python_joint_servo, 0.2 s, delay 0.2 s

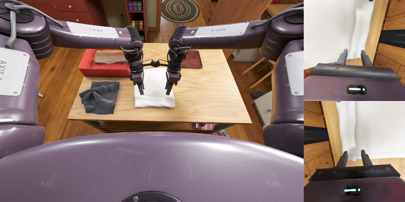R joints 101 20 -122 83 -66 35 63, 447 -91 73, -34 14 -93, 94 0 -34, 42. L joints 101 15 -122 80 -63 37 67, 448 55 73, -34 -14 -93, -94 0 35, 42. Torso joints 709. Base. Head 0 63. Camera 100 -1 603, 46 0 -89, 0 -100 0
right.servo_j([1.759, 0.354, -2.125, 1.446, -1.149, 0.616, 1.103])
right.gripper.move(0.042)
left.servo_j([1.758, 0.263, -2.130, 1.405, -1.106, 0.647, 1.176])
left.gripper.move(0.042)
torso.move(0.709)
base.move(0.000, 0.000, 0.000)
head.move(-0.001, 1.100)

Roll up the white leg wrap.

right.servo_j([1.811, 0.516, -2.063, 1.766, -1.082, 0.322, 1.255])
right.gripper.move(0.050)
left.servo_j([1.811, 0.412, -2.063, 1.721, -1.048, 0.344, 1.327])
left.gripper.move(0.050)
head.move(0.000, 1.099)
